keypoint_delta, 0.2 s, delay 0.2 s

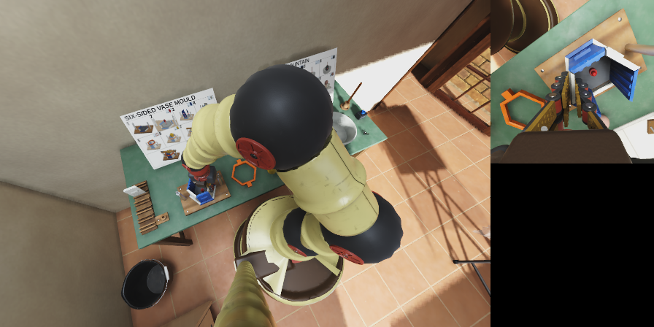R -156 791 252, -1 100 0, -99 -1 10, 7. Camera 903, 0 91 42, 100 0 0

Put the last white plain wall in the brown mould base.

R499501500515499499487499502
